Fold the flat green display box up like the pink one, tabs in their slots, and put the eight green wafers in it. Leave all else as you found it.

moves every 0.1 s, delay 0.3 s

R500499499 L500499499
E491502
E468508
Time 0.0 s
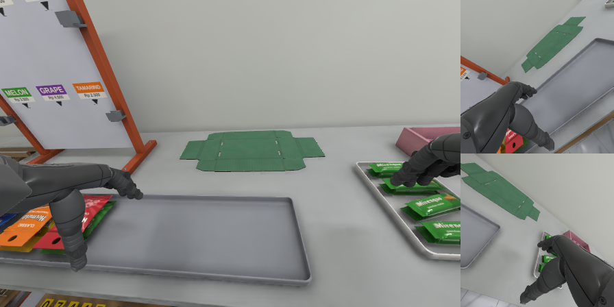C535 R563554284500600500519500598096t515488623i521606624m504606625r487607622l472604602e626530228 L453561290500600500481500402096t515512623i521394624m504394625r487393622l472396602e378547259 E512512

E436516
E402525
E375532
E360536
E358537
E370533
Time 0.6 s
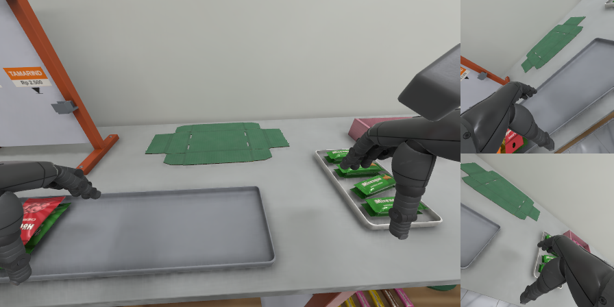C539 R546551297500600500493500600096t515488623i521606624m504606625r487607622l472604602e622527259 L438558275500600500507500400096t515512623i521394624m504394625r487393622l472396602e373544226 E496516

E394527
E429518
hold
hold
hold
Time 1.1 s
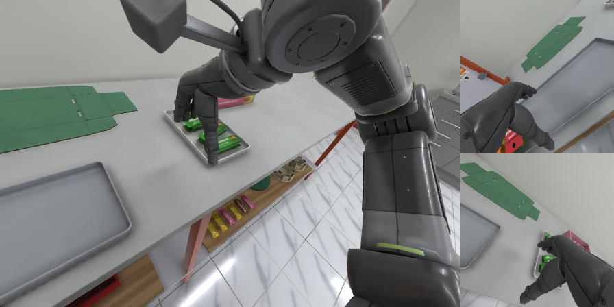C542 R494548308500600500434500575096t515488623i521606624m504606625r487607622l472604602e577525323 L421555226500600500566500425096t515512623i521394624m504394625r487393622l472396602e399542147 E457526

hold
hold
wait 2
R502495499e496503502 L502495499
R503486498501500501500e493502503 L503486498501500501500e499496505
R503476497e491497501 L503476498e500490506
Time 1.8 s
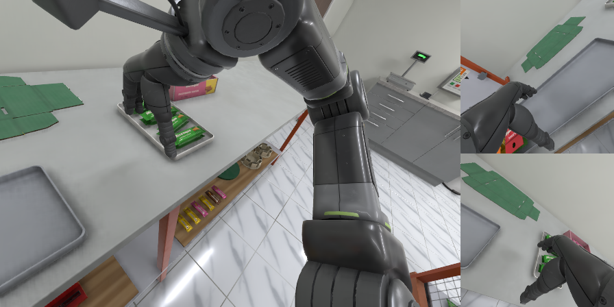C541 R486548306500600500428500569096t515488623i521606624m504606625r487607622l472604602e568525329 L421555218500600500572500431096t515512623i521394624m504394625r487393622l472396602e406542138 E452527

R503469497501500501500e490492499 L503470498e501485508
R502467498e489490498 L501467498e502481507
R500472500e492489497 L501472500e503482506
R499477501e494489496 L500477501e504483503
R499479501e494491496 L499479501e504485503
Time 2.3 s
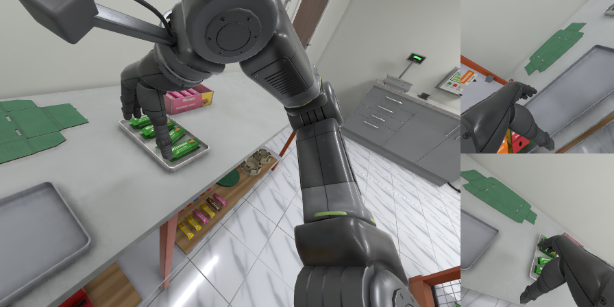C540 R481550310499600501427498569096t515488623i521606624m504606625r487607622l472604602e559535335 L417557222499600501573501431096t515512623i521394624m504394625r487393622l472396602e402549144 E452527

R499483501499500499500e493496496 L499482501e503489504
R499492502e494502496 L499490501499500500500e504494502
R499498502e496506498 L499497501e503499501
hold
L501501500500500500500
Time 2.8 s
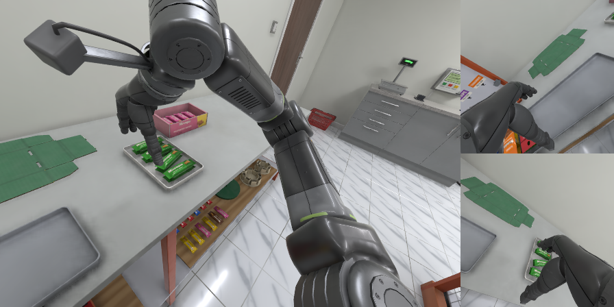C537 R472555318500600500426500568096t515488623i521606624m504606625r487607622l472604602e547546341 L409563228500600501574501432096t515512623i521394624m504394625r487393622l472396602e397557152 E452527

hold
hold
hold
Li499500500m500507500r500502500
Li497500500m500533494r500520501l501508504
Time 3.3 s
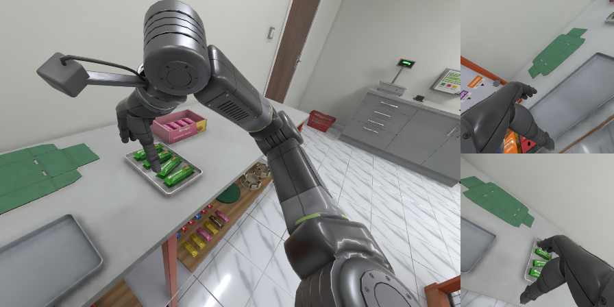C536 R470559320500600500426500568096t515488623i521606624m504606625r487607622l472604602e544551342 L407566230500600500574500433096t515512623i521394624m504394625r487393622l472396602e397560153 E452527

Li495500500m501556473r501552487l503537506
Li495500500m502552456r502563458l507561486
Lm502529460r502544447l506556457
Lm501509477r502516459l505528452
Lm501503491r501502485l501504471
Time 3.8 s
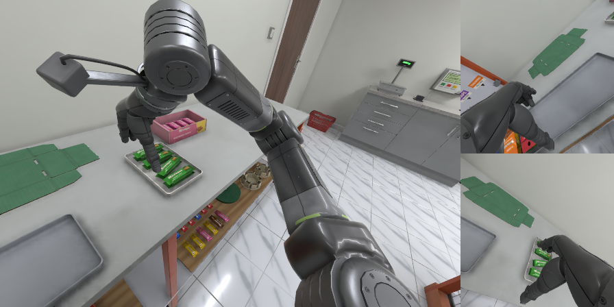C536 R470559320500600500426500567096t515488623i521606624m504606625r487607622l472604602e544551342 L407566230500600500574500433075t515512623i517395624m505448601r488444609l474433608e397560153 E452527

Lm500501494l500499493
Lm500500496r500500498l500500498
Rm500499500 Lr500499496l500500498
Ri498500500m500488501r500494501l500499500 Ll500500498
Ri496500500m500457488r500467498l502482507
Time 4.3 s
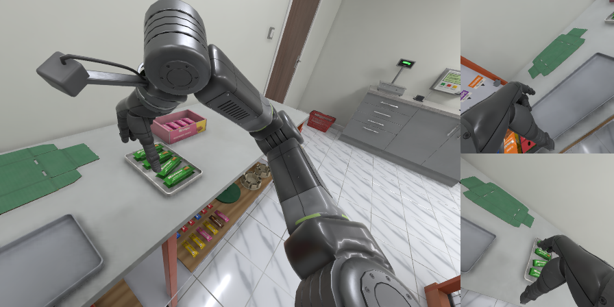C536 R470559320500600500426500567096t515488623i521606624m504606625r487607622l472604602e544551342 L407566230500600500574500433071t515512623i515395624m506457575r490461570l479461562e397560153 E452527

Ri495500500m502442464r502438474l505451500
Rm502455454r502444453l507437475
Ri498500500m502479464r503467451l505454453
Rr502492471l503482460
Rm500498493l500499479
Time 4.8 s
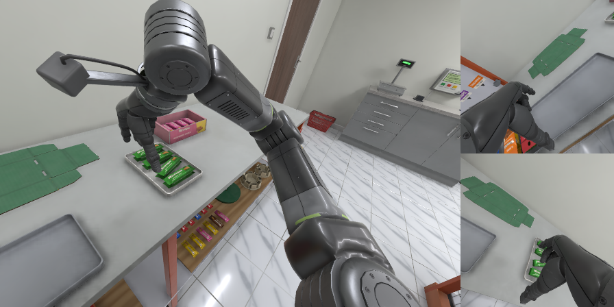C536 R470559320500600500426500567074t515488623i516605624m505549594r488547599l476556603e544551342 L407566230500600500574500433072t515512623i515395624m506457574r490460566l479461560e397560153 E452527

Rm500499496l501500496
Rr500501496l501501496
R498502501t500503501i499497501 L498501502t500497501i500509502
R487509507500499500500t500509501i499492501l500501498e500498500 L489507510500499500500t500491502i500514502e500499499
R475518514t500511501i500489501e500495500 L478514520t500489501i500516497e500500502
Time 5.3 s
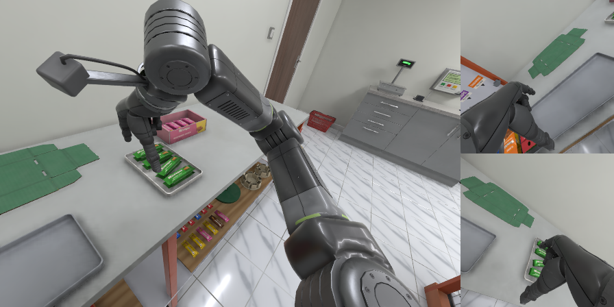C536 R470559320500600500426500567072t515488623i516605624m506543575r490540569l479538562e544551342 L407566230500600500574500433072t515512623i515395624m506457574r490460566l479461560e397560153 E452527

R468522519500499500500t500512500i500488500e496496499 L471518525500498500500t500488500i500512493
R466522519500498501500t500510497i500488492e490502499 L471519526501498501500t500491498i500511486
R466523518t500511492i500487486 L471520526501498501500t500491493i501511486
R466523518501498501500t501513483i501488483 L471519526501498501500t500488485i501510489
R467523518501498501500i501490489 L471519526t500489484i501510495
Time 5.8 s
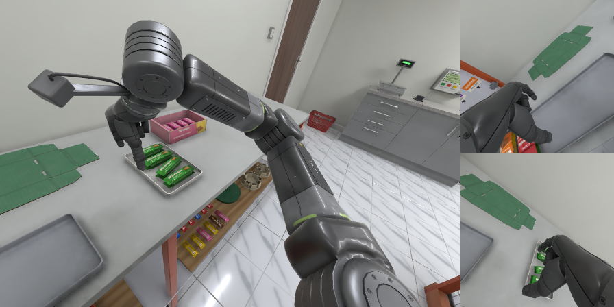C536 R459567326501600500425501566049t515502624i515589624m506543575r490540567l479539560e542550342 L397573238500600499575499434046t515498624i515416618m506457574r490460566l479461560e396562156 E452527

R467523519501498501500t500510490i501490496 L471519526501498501500t500490488i501509499
R467523519500498501500t500510496i501490499 L471519526t501489495i501512500
R466523518t501511499i502488500 L471519526501498501500t501489498i501511500
R466523518501498501500t501510499i501489500 L472518526t502489500i501505500
R467523518i501495500 L471518526501498501500i500504500
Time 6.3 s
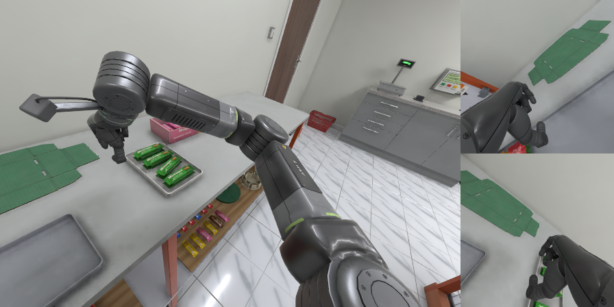C536 R442579335500600500423500564023t516519607i517571608m506543575r490540567l479539560e533556341 L383583251500600500577500436022t516481607i517432608m506457574r490460566l479461560e395567164 E452527

R467522518501498501500t500504500i500496500 L471518526500498501500t501494500i500502500
R467522518t500506500 L472519526500498501500i500501500
R467523519500498501500t500497500i501496499m500500499r500500499 L472519526501498501500t500500498i501506497m500500499r500500499l500499499
R467523519t501504497i502491496m500500497r500500497l500500498 L471519526501498501500t500501500i500501500m500499500r499500500
R467523518501498501500t500502500i500499500m500501500r500500499l501500500 L471519526501498501500t500498500i500501500r500500501
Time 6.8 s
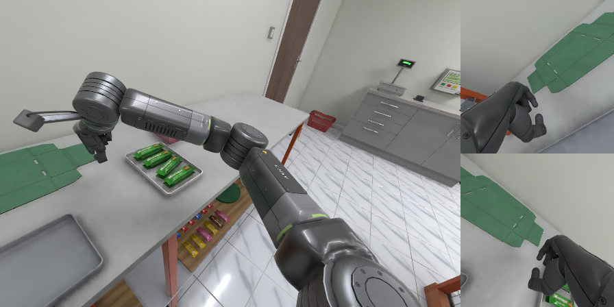C536 R426590344500600501421499561007t517531607i518561608m506543575r490540567l479539560e522561338 L368592264500600500579500439005t518469607i518439608m506457574r490460566l479461560e394572174 E452527

R468525516t500503500i499502501r500500501l500500501 L474521525t501493498i501505498m500500499r500500499l500500499
R474530513501499501500i499502501r500500501l500500501 L480527520501499501500t500498500i500499500m500500501r500500501l500501501
R482532508t500501500i499502500 L487530515t500499500
R492525503i500501500 L495524508m500500501r500500501
R497514500 L499513504500499501500
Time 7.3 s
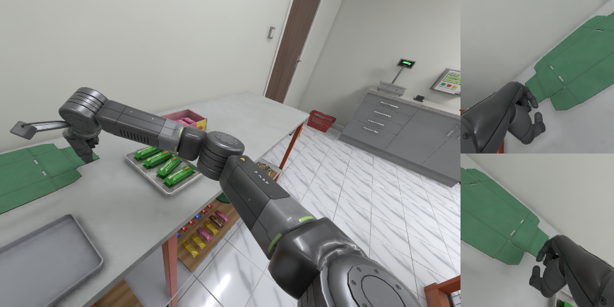C536 R410603352499600501419499559003t517533606i518559608m506544574r490540566l479539560e509566331 L355603276499600501580501440000t518465605i519444606m506456573r490460565l478461559e395575186 E452527

R501504499500500501500 L501504500
hold
hold
hold
hold
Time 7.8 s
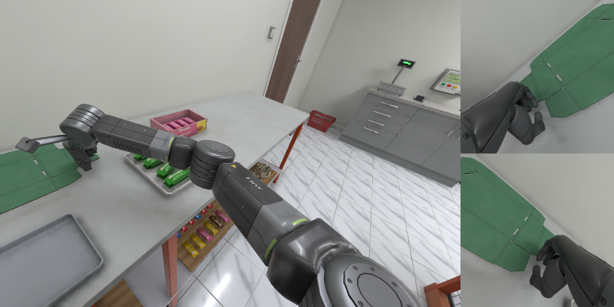C536 R408611352499600501419498559003t517534606i518560607m506544574r490540566l479539560e507570329 L353611278498600501581502441002t518466606i518440607m506456574r490460567l478461560e396578188 E452527

hold
R502498499 L502497499
hold
L502497500
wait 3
E503500
E519500
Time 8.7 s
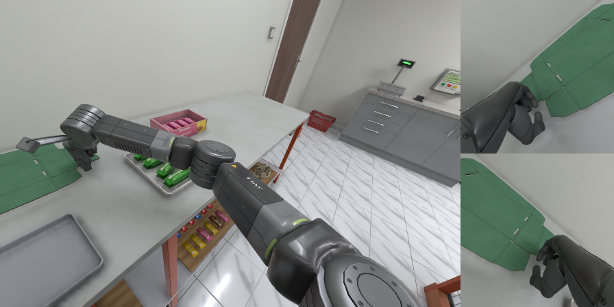C536 R408610352499600501419498559003t517534606i518560607m506544574r490540566l479539560e507570329 L354610278498600501581502441002t518466606i518440607m506456574r490460567l478461560e396578188 E452527

E549501
E583502
E613502
E630503
E634503
E620502
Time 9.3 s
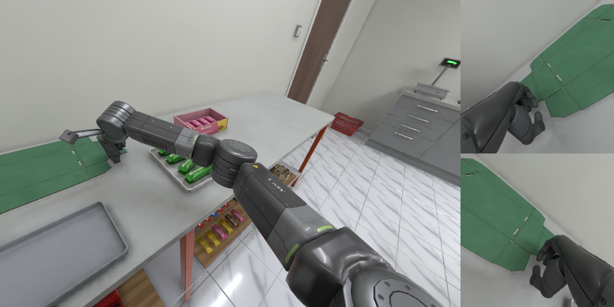C539 R437610370499600501434498575003t517534606i518560607m506544574r490540566l479539560e529569326 L368610309498600501566502425002t518466606i518440607m506456574r490460567l478461560e391578213 E464527

E593502
E557501
hold
hold
hold
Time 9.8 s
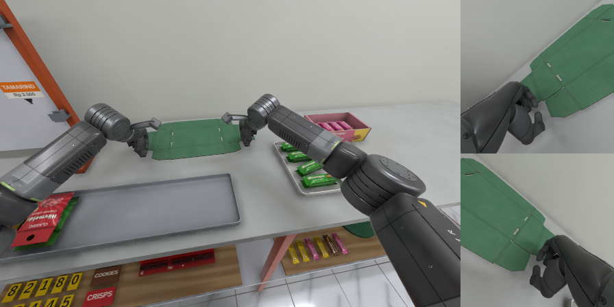C543 R533609383500600502489498599003t517534606i518560607m506544574r490540566l479539560e583568294 L441609373499600502511502401002t518466606i518440607m506456574r490460567l478461560e404577281 E500528

hold
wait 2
R501507498 L501507498500500499500
R501514498 L501514498
R500517498 L502517498
R500512499501499500500 L502513499
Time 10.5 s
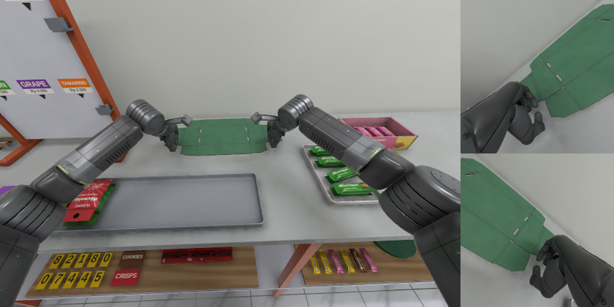C543 R542609381500600502495498600003t517534606i518560607m506544574r490540566l479539560e587569290 L450609377500600502505502400002t518466606i518440607m506456574r490460567l478461560e407577287 E504528

R500506499
hold
R500503499t500499501
Li500500501
Ri499501501 Lt499501501
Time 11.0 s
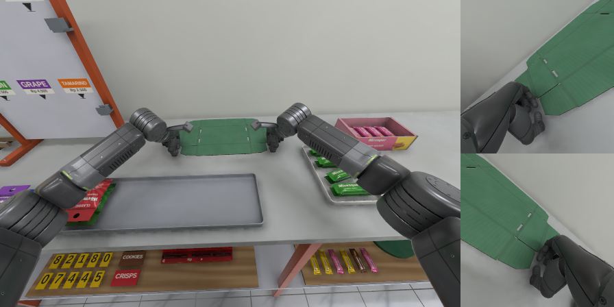C543 R542615382500600503494497600002t517535606i518560607m506544574r490540566l479539560e587572289 L451615377501600502505502400002t518465606i518440607m506456574r490460567l478461560e407580287 E504528

R499502498 L502502499
R496501498e496497502 L505501499i499499501
R494501498t500499502i499501502 L507500499
R492501498 L508500499t500501501
R494499498499500503500 L507498499500500497500t501501501
R496495498499500510500t501499501 L505494499500501490500
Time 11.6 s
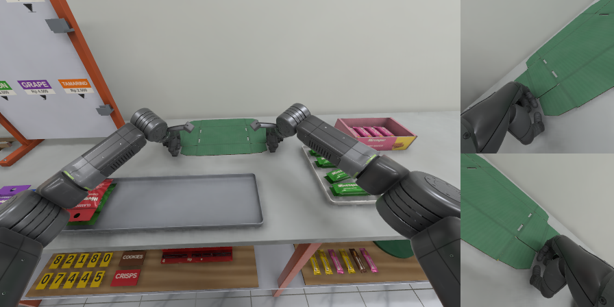C542 R541615382500600503494497600003t517534606i518560607m506544574r490540566l479539560e586571290 L452615377501600502505502400002t517466606i518441607m506456574r490460567l478461560e408580287 E504528

R495490498499500516500 L505489499501501484500i500499501
R494485498499499520500 L506484499501501480500
R490479498499499522500 L510479498501501479500e492501495
R485477497499499522500i500501500 L516477498501501478500
R479478497499499521500t503500499 L521478499501501479500t502499500
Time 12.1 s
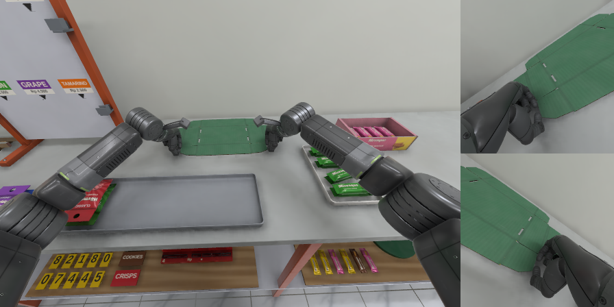C543 R540612381483599501495498600004t516534607i518560609m506544574r490540566l479539560e589573288 L453612377517598503506502400003t516467607i518440608m506456574r490460567l478461560e406581285 E504528

R474481497499498518500 L527481500501501481500t503499500
R469486497499499514500 L531486500500501486500
R466492496499499509500t501500500i500500501e487501505 L534492500500501492500
R466501496499499503500t499503499i500498499m500499499r500500499l500500499e485499505 L535501500t501500501i499500502
R467510496500499498500t500505498i501495498m500500497r500500497l501500497 L535509500499501501500
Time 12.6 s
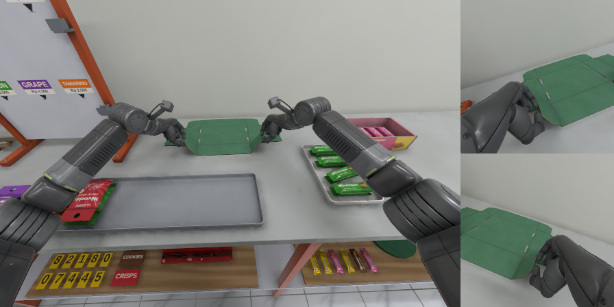C542 R530601381453588500495497600004t519534606i518560607m506544574r490540566l479539560e590574288 L463601378547588505506502400002t518466606i518440607m506456574r490460567l478461560e405582285 E504528

R470518497500500494500t500505498 L531518500499500506500
R474517498501500491500m500500497r500500497 L527518500500500510500i500500499
R479518497501500489500t499499501i499501501m500500497r500500497l500500498 L522517499500500511500t499501500
R483519497500500490500t499495502i499505503m500500502r500500502l500500502 L518519498500500510500i500500499
R488518498500501493500i498505503m500499503r500500502l500500502 L513518499500499507500
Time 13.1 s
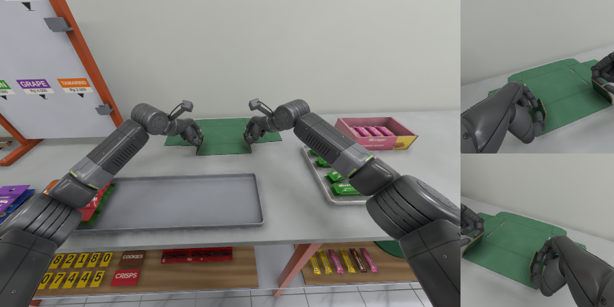C543 R515605380456590500494498600000t518539604i519556605m506544571r490540563l479539557e582574290 L477605378544590504505502400002t519466607i518440609m506456574r490460567l478461560e414584288 E504528

R493513499i499505502 L507513499500500504500
R500501499i499503502m500500502r500500502l500500502 L501500499t499500500
R505486498500500499500i499502501 L495485499500500501500t499500500
R509474499 L492474499
R511467499500500498500 L490467499500500501500e495481504
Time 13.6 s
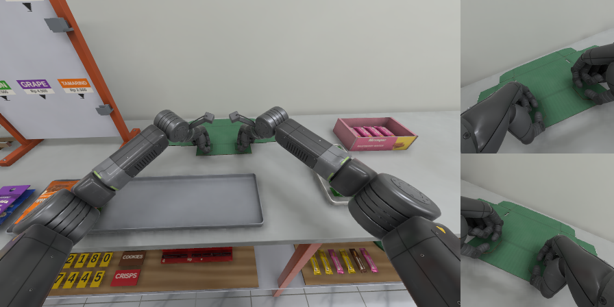C543 R511612380465594500495498600003t517534606i518561608m506543573r490540564l479539558e576575291 L482612378534594503505502400002t518466606i518440608m506456574r490460567l478461560e419585291 E504528

R515465499500500497500i500499499 L486465498500500503500
R522462500500500495500i500498499 L479463498500500506500
R526463499501496493500 L476463496500503508500
R523466496501490491500 L478466494500510509500
R517475495501488492500e505481500 L485474494500512508500
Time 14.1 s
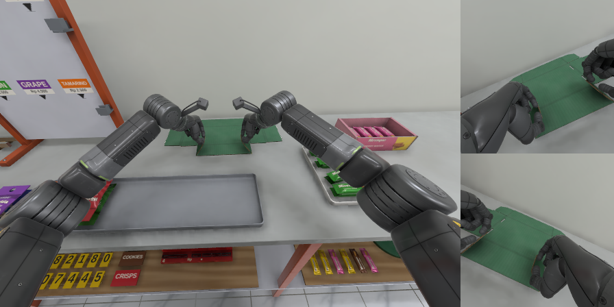C543 R516600380469595500495498600004t517534606i518562608m506543574r491540566l479539560e578570292 L477600378532595504505502400002t517466606i518440608m506456574r490460567l478461560e416579292 E504528

R508486496i500499500 L492486496
R503496498
R500499499500499500500
hold
hold
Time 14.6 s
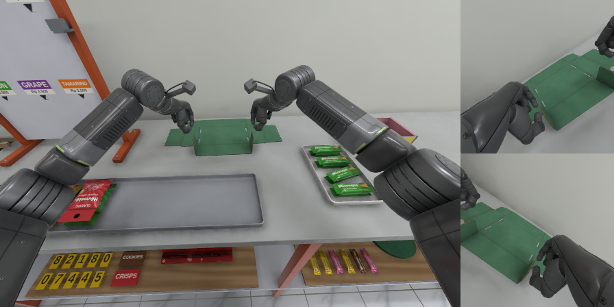C543 R524588379479598499483498598003t517534606i518560608m506543574r491540566l479539560e582561292 L469588376521598501493502400002t517466606i518440608m506456574r490460567l478461560e413570292 E504528

R501499498
hold
hold
L501500499
hold
hold
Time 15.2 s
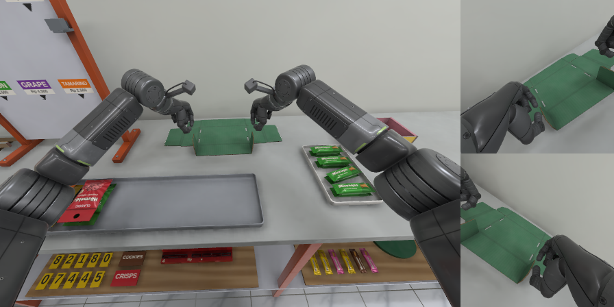C543 R524588379479598498482498598003t517534606i518560608m506543574r491540566l479539560e582561292 L469588376521598501493502400002t517466606i518440608m506456574r490460567l478461560e413570292 E504528

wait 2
Lt501503505i499497505m500500504
Lt501515514i497482515m499498519r500502511l501501504
Lt501530518i499466517m498478542r498492537l501500525
Lt500539512i501462510m496445546r496459554l497476545
Li504474502m498446531r495432542l492441540
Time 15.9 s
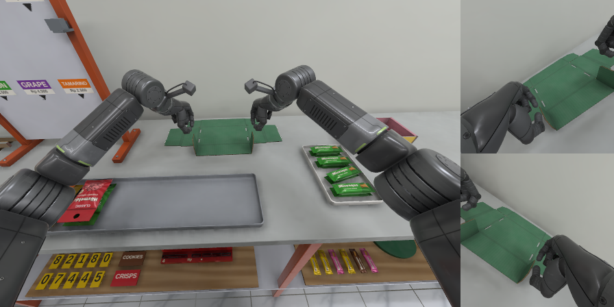C543 R524588379479598498482498598003t517534606i518560608m506543574r491540566l479539560e582561292 L469589376521598501493502400009t518470612i517435615m506457580r490461568l478462561e413571292 E504528

Lt497517499i505491500m500462510r498441519l492436518
Lt497508498i504496499m501481500r502473502l496462500
Lr502490498l500484494
Ll500494497
Rt500500501i500501501
